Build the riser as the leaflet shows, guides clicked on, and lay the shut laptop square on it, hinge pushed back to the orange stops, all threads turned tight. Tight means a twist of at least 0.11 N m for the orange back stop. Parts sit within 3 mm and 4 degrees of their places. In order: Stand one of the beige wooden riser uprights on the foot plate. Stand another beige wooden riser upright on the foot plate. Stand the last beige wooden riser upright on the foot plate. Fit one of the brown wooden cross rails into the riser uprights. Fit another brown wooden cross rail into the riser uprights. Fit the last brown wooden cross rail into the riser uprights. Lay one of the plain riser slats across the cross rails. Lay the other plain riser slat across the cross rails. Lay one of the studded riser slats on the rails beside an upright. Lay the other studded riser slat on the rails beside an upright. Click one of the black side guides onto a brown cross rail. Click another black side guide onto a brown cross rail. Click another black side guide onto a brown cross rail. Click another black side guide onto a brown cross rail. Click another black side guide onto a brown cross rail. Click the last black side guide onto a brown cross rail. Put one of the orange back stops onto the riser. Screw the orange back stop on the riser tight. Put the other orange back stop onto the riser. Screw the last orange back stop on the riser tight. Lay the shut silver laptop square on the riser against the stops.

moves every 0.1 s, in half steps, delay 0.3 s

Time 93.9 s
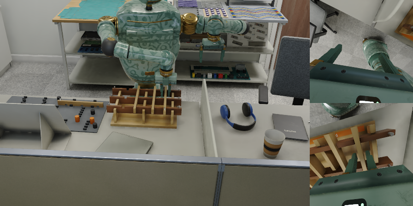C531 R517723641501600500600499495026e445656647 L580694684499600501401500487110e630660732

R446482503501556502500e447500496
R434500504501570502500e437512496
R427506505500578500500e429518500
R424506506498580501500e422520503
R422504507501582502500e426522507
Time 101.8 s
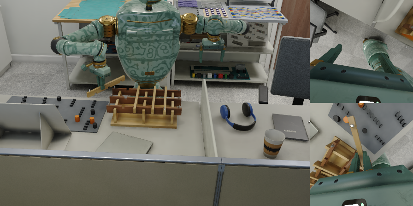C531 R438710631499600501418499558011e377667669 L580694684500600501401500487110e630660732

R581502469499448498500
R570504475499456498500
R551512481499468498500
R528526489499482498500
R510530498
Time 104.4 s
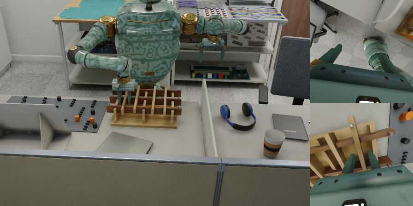C531 R464724621501600501400501505038e399673655 L580694684499600501401500487110e630660732

R494460501
R467458509
R434466515500502500500
R414482518
R405494519500502500500
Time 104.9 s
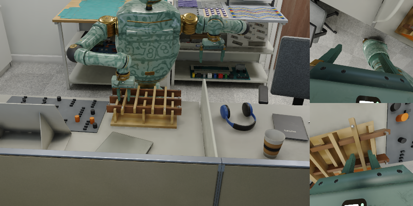C531 R461718621501600500400501505038e396669656 L580694684499600501401500487110e630660732

R404500520501502502500
R404502520501504502500
R404512520
R410526519
R428548516501502502500
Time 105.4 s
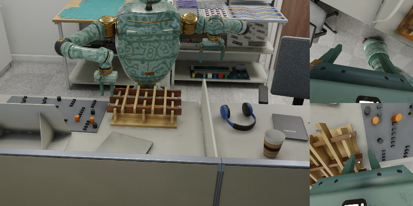C531 R436716626500600500400500508038e377666669 L580694684499600501401499487110e630660732

R450566510
R474564505
R490548502
R499524503
R501506502
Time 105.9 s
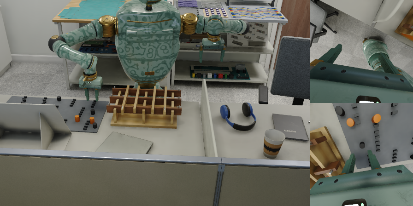C531 R420729629500600500400500509038e368669680 L580694684499600501401500487110e630660732

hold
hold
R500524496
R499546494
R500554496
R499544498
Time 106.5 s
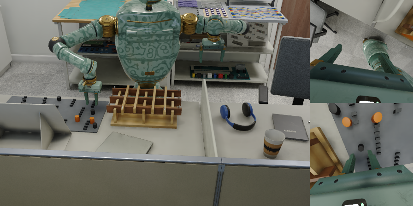C531 R419734629500600500400500509038e369671680 L580694684499600501401500487110e630660732

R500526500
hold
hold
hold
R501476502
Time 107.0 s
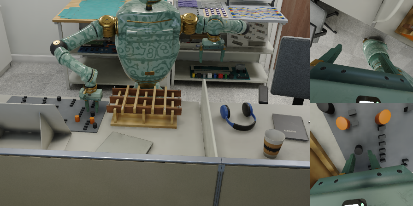C531 R419743628500600500400500509038e370675680 L580694684499600501401500487110e630660732

R501452502
R500444500
R500452500
R500470500
hold
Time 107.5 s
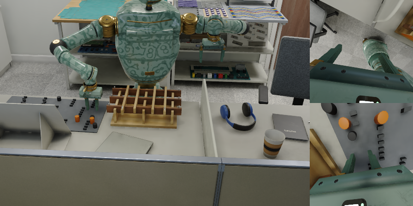C531 R420737628500600500400500509038e369672680 L580694684500600501401500487110e630660732

hold
hold
hold
R501498484
R503498468
R506500451
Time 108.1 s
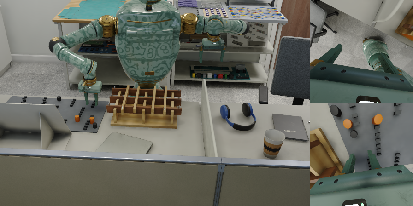C531 R420732628500600500400500509038e369671680 L580694684499600501401500487110e630660732

R507500444
R506500451
R504500465
R502498481
hold
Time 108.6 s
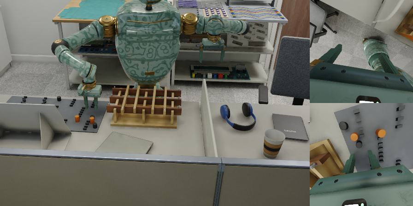C531 R421732616500600501400500509038e375672673 L580694684500600501401500487110e630660732

hold
hold
hold
R499524503
R500548504500498500500
R499554503
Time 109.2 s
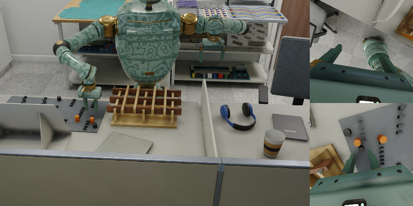C531 R421732614500600500400500509038e377672671 L580694684499600501401500487110e630660732

R499544503
R499526503
hold
R500500500
hold
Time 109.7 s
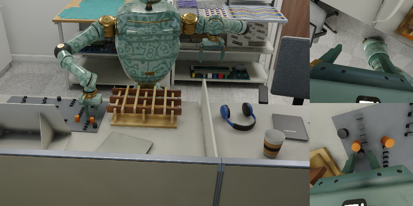C531 R421743614500600500400500508038e378677672 L580694684499600501401500487110e630660732

R500500500499500498462
hold
R501498502500500500500
hold
R500494500
R500474500
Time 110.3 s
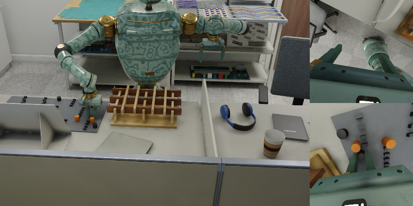C531 R421743614500600500400500508021e378677672 L580694684499600501401500487110e630660732

R500450500
R501422502
R503404503
R519400507
R538406511
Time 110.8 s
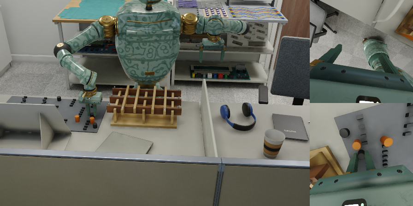C531 R421733614500600500400500508021e376673672 L580694684500600501401500487110e630660732

R564428519
R583452528
R596474533
R601486533
R603492532500498500500
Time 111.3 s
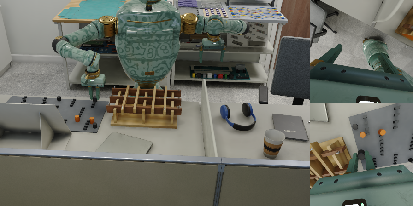C531 R431713617500600500400500508021e380664667 L580694684500600501401500487110e630660732

R601494533
R601496533
R602496535
R602494535499498498500
R601494533
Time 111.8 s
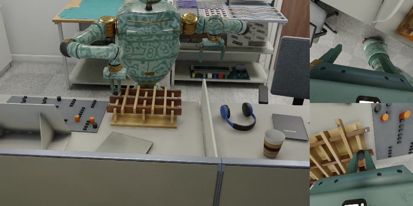C531 R458710626499600500400499507021e395666656 L580694684500600501401500487110e630660732

R601494533
R601496533
R599494534
R601494533499498498500
R601494533e595506496
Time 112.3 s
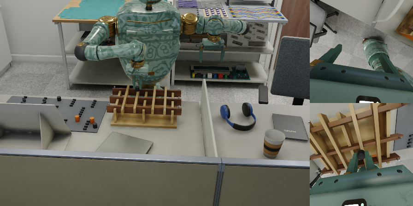C531 R486709635500600500400500507021e417666648 L580694684500600501401500487110e630660732

R601494533
R601494533
R601494533
R601496533499498498500e593482521
R593500530
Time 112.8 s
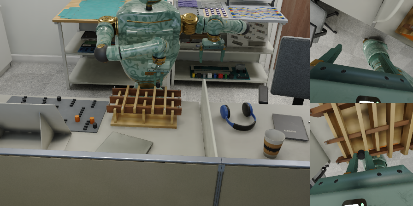C531 R513708644500600500400500506021e444666647 L580694684500600501401500487110e630660732

R565516521
R534528511498500496500
R512522503
hold
R500500500
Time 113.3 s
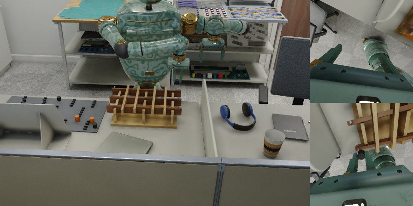C531 R535710652500600500400500505021e463665653 L580694684499600501401500487110e630660732

hold
R498502501
R498510501
R501518502
R501518502
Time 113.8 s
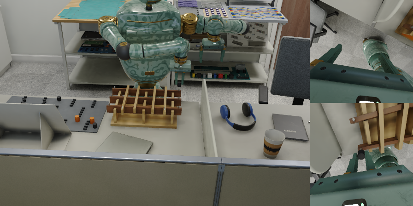C531 R536712652501600500400501505021e463666653 L580694684499600501401500487110e630660732

R501514502
R498508501
R498510501
R500516500501500502500e500498500
R498520501e502498499
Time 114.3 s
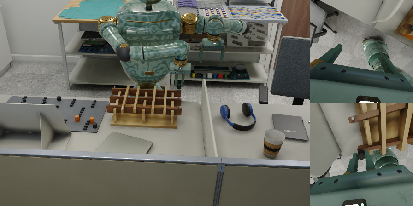C531 R536715652501600499400501505021e463668653 L580694684500600501401500487110e630660732

R496526502e500506500
R496528500
R497524497
hold
hold
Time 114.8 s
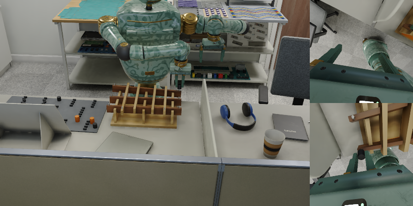C531 R536717652501600500400501505021e463668653 L580694685499600501401500487110e630660732

R497514497500500500511
hold
hold
hold
hold
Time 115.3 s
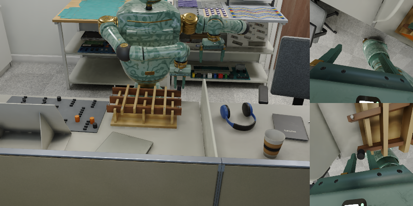C531 R536719652501600500400501505031e463669653 L580694684499600501401500487110e630660732

R500496500
R499496498
R499494498
hold
R498496501
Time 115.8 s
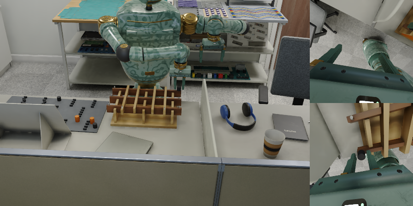C531 R536719652501600500400501505031e463668653 L580694684499600501401500487110e630660732

hold
hold
R500500500
R500500500500500500469
hold
hold
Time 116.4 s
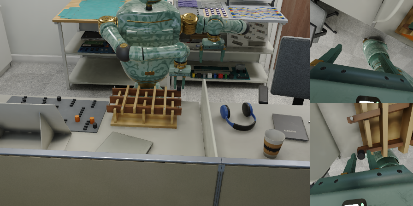C531 R536718652501600500400501505031e462668653 L580694684499600501401500487110e630660732

hold
hold
R501502502
R501504502
R498504501
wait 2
R498508501
R498512501
R498514501
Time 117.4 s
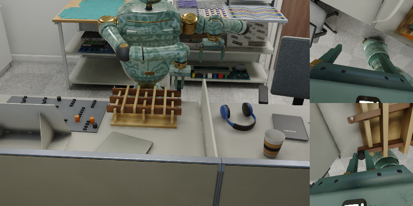C531 R536718651501600500400501505021e462668653 L580694684499600501401500487110e630660732

R498518501
hold
hold
R498508501
R498502501
R498496501
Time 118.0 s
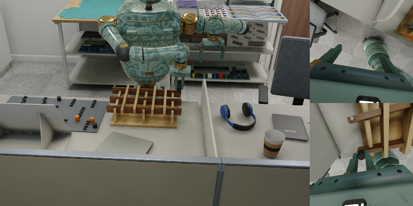C531 R536719651501600500400501505021e463668653 L580694685499600501401500487110e630660732

R499490503
R499488503
hold
hold
R500498500499500503500
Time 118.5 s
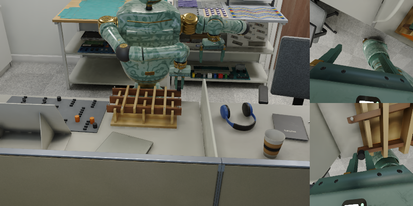C531 R536718652501600500400501505021e462668653 L580694684499600501401500487110e630660732

hold
R500504500
R500510500
hold
R499502503
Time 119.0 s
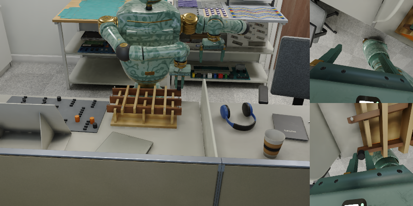C531 R536718651501600500400501505021e462668653 L580694684499600501401500487110e630660732

hold
hold
R500502500500500500517
hold
hold
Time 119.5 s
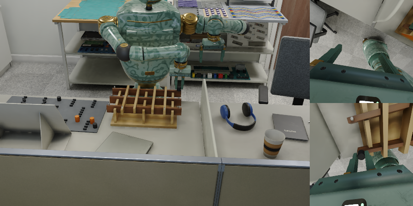C531 R536719651500600499400500505021e463668653 L580694684499600501401500487110e630660732

hold
R497484503
R496460502
R471454500
R431468499
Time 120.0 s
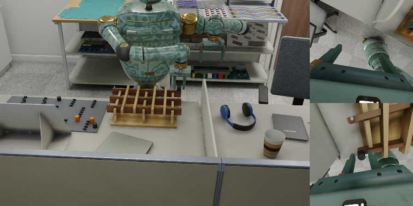C531 R536718652500600499400500505038e463667653 L580694684499600501401500487110e630660732

R400486498
R388498496e392512477
R386504497503502501500
R387508499
R385508500
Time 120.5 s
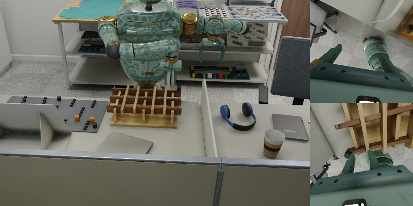C531 R517711651501600499400501505038e444665647 L580694684499600501401499487110e630660732

R385508500
R386506497
R386506497
R387506499
R385506500
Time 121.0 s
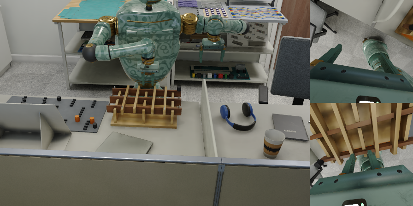C531 R488713650501600499400501506038e415666649 L580694684499600501401499487110e630660733

R385508500
R386508497
R386506497503502501500
R387506499
R387506499
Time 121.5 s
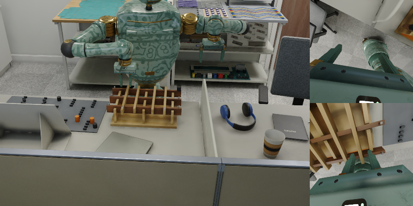C531 R458715649501600499400501506038e386665662 L580694684499600501401499487110e630660733

R387506499
R388506496
R389506498
R389506498
R388506496
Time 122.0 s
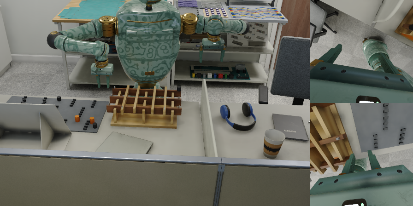C531 R425717647501600500400501506038e365662685 L580694684499600501401499487110e630660733

R388506496
R388506496501502502500
R389506498
R389506498
R388506496
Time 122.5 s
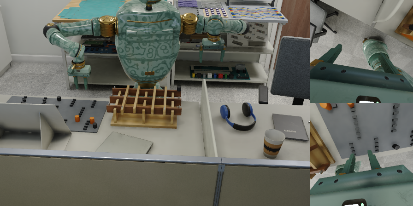C531 R398719646501600500400501507038e356658706 L580694684499600501401500487110e630660732

R390506496
R389506498
R388506496
R388506496498502501500
R390506496
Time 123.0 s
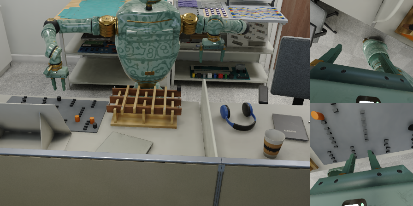C531 R368720646501600501400501507038e354655716 L580694684499600501401500487110e630660732

R390506496
R390506496
R392512495
R396524495
R421536495
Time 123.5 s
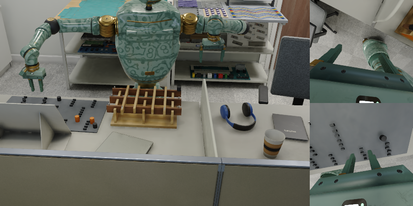C531 R338722645501600500400501508038e354656715 L580694684499600501401500487110e630660732

R457546498
R484538499
R497520499
hold
R502500499501502502500
